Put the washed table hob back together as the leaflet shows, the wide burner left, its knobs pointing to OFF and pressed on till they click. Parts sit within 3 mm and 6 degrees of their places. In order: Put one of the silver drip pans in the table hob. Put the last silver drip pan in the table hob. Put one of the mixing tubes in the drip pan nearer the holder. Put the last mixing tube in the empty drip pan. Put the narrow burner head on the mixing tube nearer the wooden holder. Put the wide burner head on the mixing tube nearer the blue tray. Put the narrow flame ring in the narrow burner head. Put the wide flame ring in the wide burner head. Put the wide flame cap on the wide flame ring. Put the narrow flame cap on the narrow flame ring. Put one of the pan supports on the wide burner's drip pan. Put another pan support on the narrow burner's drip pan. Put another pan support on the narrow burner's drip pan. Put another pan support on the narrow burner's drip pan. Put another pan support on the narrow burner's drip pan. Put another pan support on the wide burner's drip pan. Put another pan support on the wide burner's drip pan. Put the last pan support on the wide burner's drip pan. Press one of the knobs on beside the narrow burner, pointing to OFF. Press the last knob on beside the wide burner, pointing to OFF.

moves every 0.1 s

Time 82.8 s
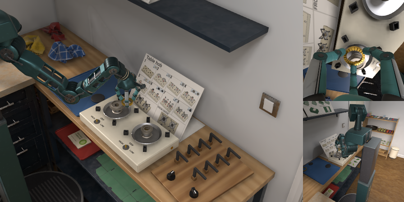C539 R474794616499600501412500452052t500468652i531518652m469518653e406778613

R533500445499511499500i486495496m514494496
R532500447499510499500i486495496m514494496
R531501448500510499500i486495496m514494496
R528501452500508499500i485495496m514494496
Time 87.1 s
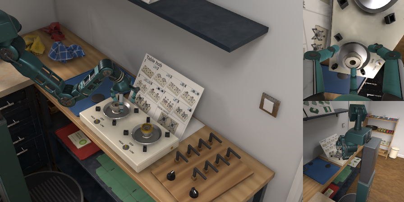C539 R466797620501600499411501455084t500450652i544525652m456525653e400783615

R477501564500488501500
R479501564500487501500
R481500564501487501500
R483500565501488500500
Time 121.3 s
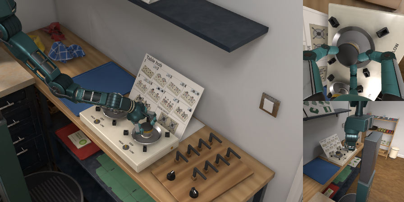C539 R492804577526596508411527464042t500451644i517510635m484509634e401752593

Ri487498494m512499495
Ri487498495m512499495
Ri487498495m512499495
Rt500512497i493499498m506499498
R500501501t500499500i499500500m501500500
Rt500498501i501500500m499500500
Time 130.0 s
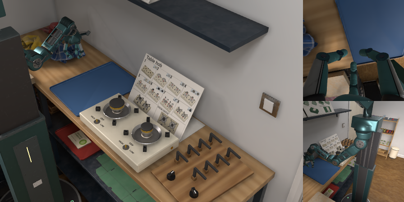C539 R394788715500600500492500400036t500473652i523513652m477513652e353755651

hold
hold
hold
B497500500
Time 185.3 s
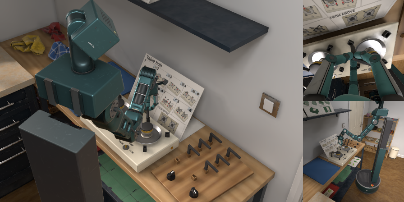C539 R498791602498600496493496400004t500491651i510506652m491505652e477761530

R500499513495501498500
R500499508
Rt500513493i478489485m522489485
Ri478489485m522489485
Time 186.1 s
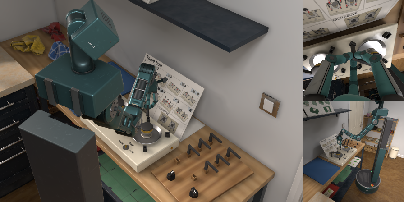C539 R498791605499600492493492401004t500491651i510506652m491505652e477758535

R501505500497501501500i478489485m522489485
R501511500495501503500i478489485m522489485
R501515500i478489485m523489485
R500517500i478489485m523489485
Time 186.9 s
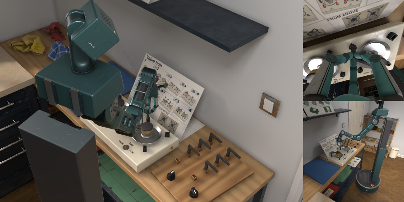C539 R498799605497599488492488401004t500491651i510506652m491505652e478758535

R500502499499500500500i477490485m523490485
Ri477490485m523490485
Ri477490485m523490485
Rt500510495i482492490m518492490
Rt500503498i494497497m506497497
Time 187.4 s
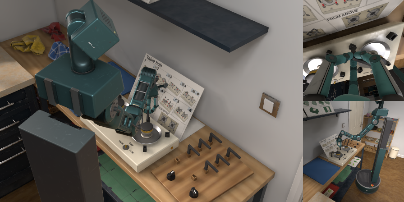C539 R498799605497599488492487401004t500491651i510506652m491505652e478758535

R500501500t500499500i501500500m499500500
R500501500t500499500
R500500500t500498500i501501500m499501500
Rt500497500i502501499m498501499
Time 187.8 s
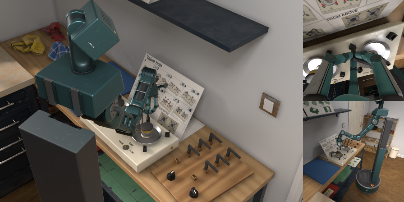C539 R498799605497599487492487401008t500489651i512507653m489506653e478758535

R500497499t500494500i505503499m494503499
R501489498t500488501i511506500m488507500
R505482496t500487501
R515481488
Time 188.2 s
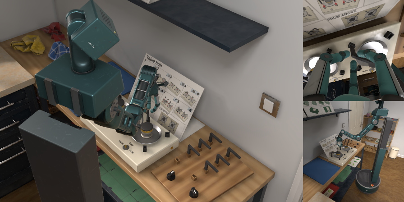C539 R499795604497599488492487401028t500478652i520511652m480512652e478758535

R526485479501499501500
R538489469502496502500
R545492463502493502500
R549495460502490501500
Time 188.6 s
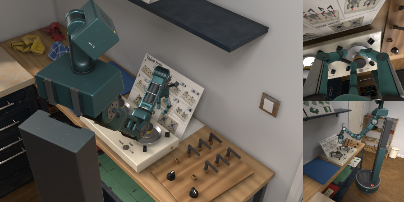C539 R511790595496599490496489401036t500474652i523513652m477513653e486759529

R549496460503488501500
R548498460503486501500
R548499460503484501500
R549500460503483500500
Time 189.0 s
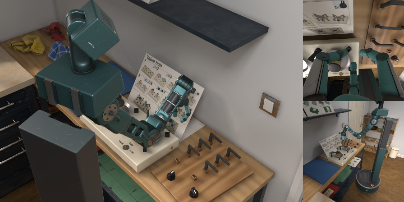C539 R533789576496600494517495402036t500474652i523513653m477514653e497759521

R550500460503483500500
R550502459503483500500
R550504459503484499500
R548507460502485498500
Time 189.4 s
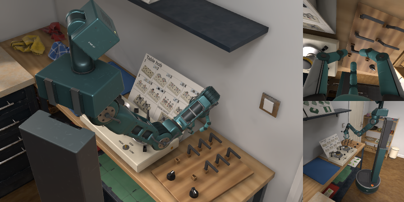C539 R554790559497600498540500408037t500474652i523513653m477514653e509754513

R546509462501487498500
R542513466501490498500
R536517471501492498500
R526520479500494499500
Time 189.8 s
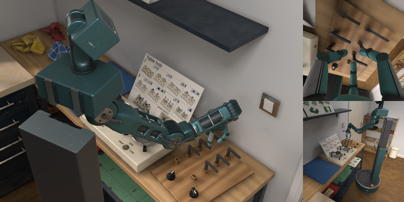C539 R572795545499600500554501416037t500474652i523513652m477514653e521746508

R517520487500496499500
R508518494500498499500
R503515497
R500509499
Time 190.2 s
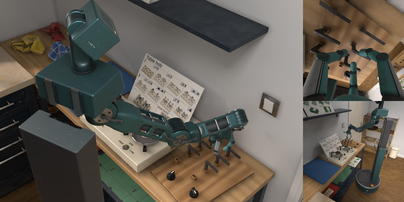C539 R577802542500600500557500418037t500474652i523513653m477514653e524743506

hold
hold
hold
R500500500500499500500
hold
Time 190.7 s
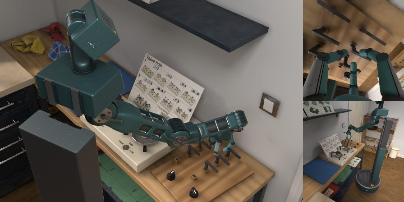C539 R577803541500600500558500418037t500474652i523513652m477514653e524743506

hold
R500503500t500502500i498499500m503498500
R500508500t500504500i496497500m505497500
R500513500500499500500
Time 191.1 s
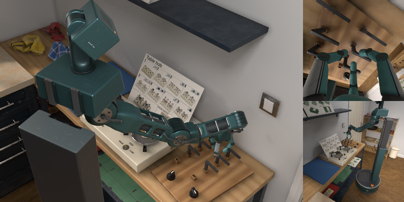C539 R577805541500600500558500418033t500475652i522512653m479512653e524742506

R500515500t500504500i496497500m505497500
R500514500t500504501i495497500m505497500
R500510500t500504501m505497500
Rt500505500i495497500m505497500
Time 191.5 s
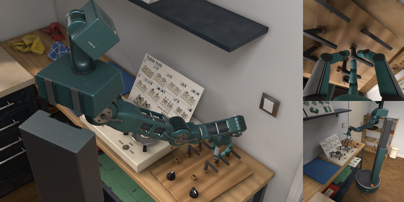C539 R577810541500600500559500419021t500480653i516509653m484509653e525741507

R500501500t500506500i495497500m505497500
Rt500506500i495497500m505497500
Rt500505500i495497500m505497500
Rt500506500i495497500m505497500
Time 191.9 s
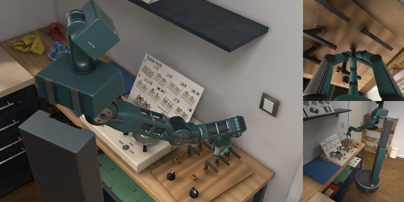C539 R577811541500600500559500419010t500487653i512507653m489506653e525741507

Rt500504498i496497497m505497497
Rt500509495i488493492m513493492
Rt500515491i480489486m520488485
Rt500517490i478487484m522487484
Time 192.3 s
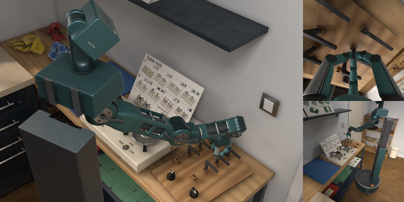C539 R577811541500600500559500419006t500489652i510506652m491505653e525741507

Rt500516491i479488485
Rt500515491m521488485
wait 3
R501498499500500499500
R501497499
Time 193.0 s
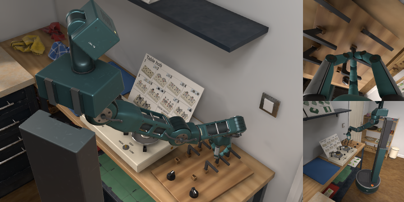C539 R577811542500600500559500419005t500490651i510506652m491505652e525741507

R500496499501500498500
R501495499
R500494499501500498500
R500494500
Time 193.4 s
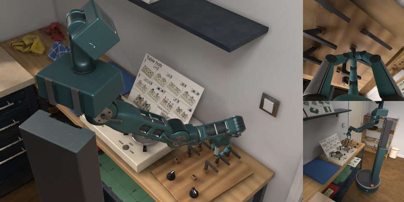C539 R577810541502600501559500419005t500490651i510506652m491505652e523744506

R500494500501500498500
R500495500501500498500
R499497499501500498500t500513493i478488486m522489485
R499496500501500498500
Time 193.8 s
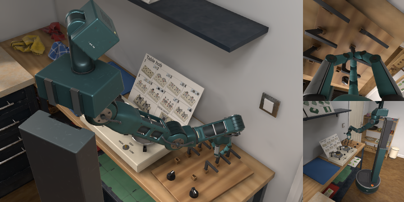C539 R577808541505600502559499419004t500491651i510506652m491505652e522746505

R499497500501500498500i478489485m522489485
R500496501501500498500i478489485m522489485
R500496500501500498500i478489485m522489485
R500496500501500497500i478489485m522489485
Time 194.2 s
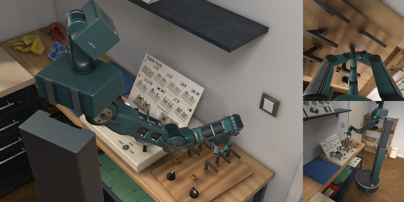C539 R577807541507600504559499419004t500490651i510506652m491505652e520748504

R499496500501500497500i478489485m522489485
R499496500501500497500i478489485m522489485
R499494500502500497500i478489485m522489485
R499491500503499494500i478489485m522489485
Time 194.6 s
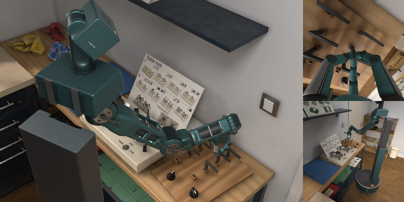C539 R577805542512599506558497419004t500490651i510506652m491505652e517751503

R496485500504493488500i478489485m522489485
R493480502505485481500i478489485m522490485
R488477505504477474500i478489485m522490485
R485478507502471470500i478489484m522490484
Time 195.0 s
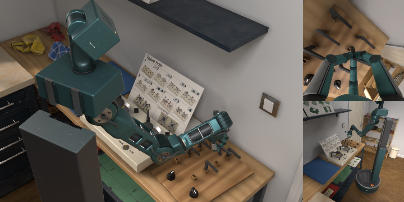C539 R576798542530594515568490428004t500490651i510506652m491505652e507760501

R482482509499469467500i477489484m522490484
R481486510496469467500i477489484m522490484
R480489511492468468500i478489485m522490485
R481490511489470472500i478489485m523490485
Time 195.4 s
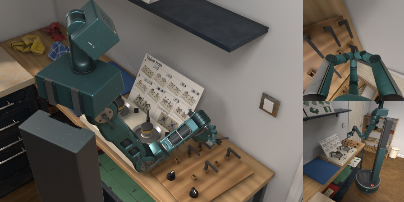C539 R569791546559573533580453462004t500490651i510506652m491505652e492769498

R488494508491481482500i478489485m523490485
R496498504496493493500i477489484m523490485
R500500501i477490484m523490485
Ri477490484m523490485
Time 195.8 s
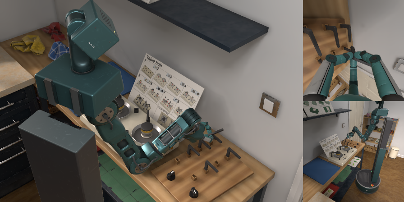C539 R565789549566563541573433486004t500490651i510506652m491505652e487771498

R499499500499498498500i477490485m523490485
R492497505492488489500i477490485m523490485
R483496510483476480500t500512493i477490484m523490484
R478496513476470477500i477490484m523491484
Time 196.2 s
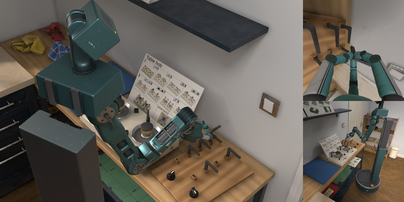C539 R562788551567559545564423506004t500490651i510506652m491505652e484772498

R478496514473469478500i477490484m523491484
R479497514472470479500i477490485m523491485
R480498514472470480500i477490484m523491485
R480499513472469482500i477490484m523491485
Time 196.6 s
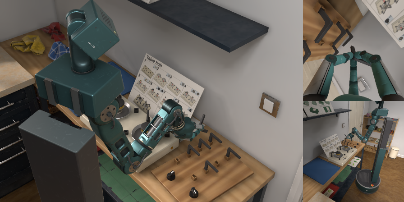C539 R553786557563558552524422557004t500490651i510506652m491505652e478773500

R480499513470468485500i477490484m523491485
R481498513469468488500i477490485m523491485
R482498514469467491500i477490485m523491485
R482500514469466495500i477490485m523491485
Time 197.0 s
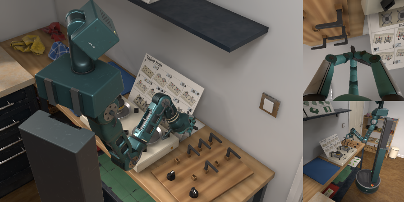C539 R544786562550570551477453586004t500490651i510506652m491505652e476773505

R482499514469466499500t500512494i477490485m523491485
R482499514470465501500i477491485m523491485
R482499514472463503500i477491485m523491485
R481500514474462505500i477491484m523491485
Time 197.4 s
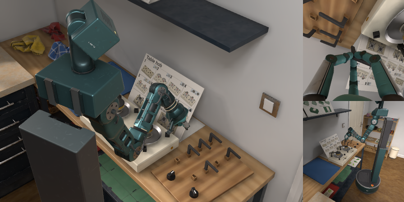C539 R536787568527589536435489575004t500490651i510506652m491505652e479769514

R480500515477462506500i476491484m523491485
R479501516480462507500i476490484m524491485
R480502515482463507500i476491484m524491485
R481503514486469507500i476491484m524491485
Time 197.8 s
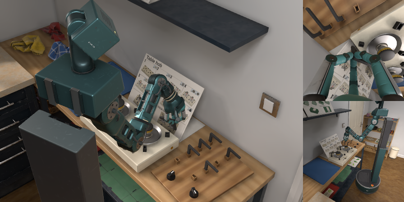C539 R527787574504599515405499532004t500490651i510506652m491505652e481765522

R483504512489475506500i476491484m524491485
R488506508492485505500i476491484m524491485
R494507505495493504500i476491484m524491485
R497505502497498503500i476491483m524491484
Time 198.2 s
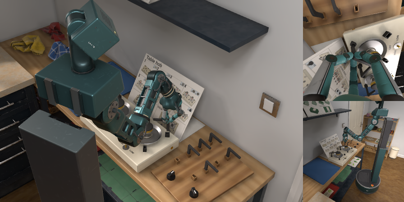C539 R522790577494600502401494508004t500490651i510506652m491505652e481763526

Ri476491484m524491484
Ri476491484m524491484
Ri476491484m524491484
Ri476491484m524491484
Rt500511494i476491484m524491484
R501500500i476491484m524492484
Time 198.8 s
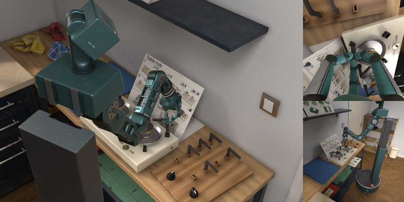C539 R522790577493600500401493508004t500490651i510506652m491505652e481763526

R501505500500499500500i476491484m524492484
R501511501i476491484m524492484
R500515500i476491484m524492484
R500516500i476491484m524492484
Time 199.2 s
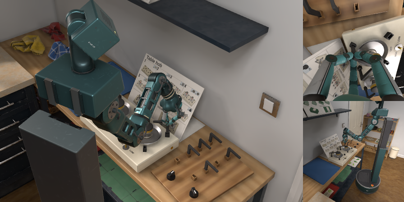C539 R522794577493600500401493507004t500490651i510506652m491505652e481763525

R500514500i476491484m524492484
R500509500i476491484m524492484
R500504500i476491484m525492484
R500501500i476491484m525492484
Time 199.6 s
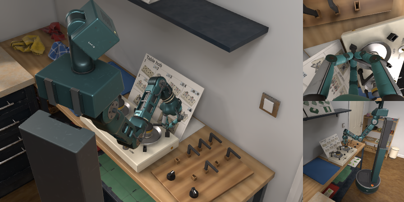C539 R522798577493600500401493507004t500490651i510506652m491505652e480764524

Ri476491484m524492484
Ri476491484m524492484
Rt500508496i482493489m518493489
Rt500503499i493498497m507498497
Rt500499500i501500500m499500500
R500500500t500499500
R500499500t500498500i501501500m499501500
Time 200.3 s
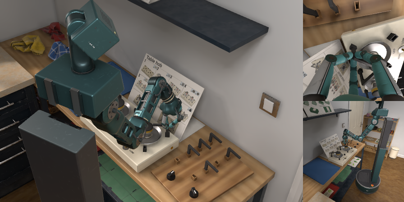C539 R522798577493600500401493507008t500489652i511507652m489506653e480764524

Rt500497500i501501500m499501500
R500497500t500494500i505503500m495503500
R501489499t500488500i511506499m489507499
R503481496500501499500t500488501i511506500m489507500
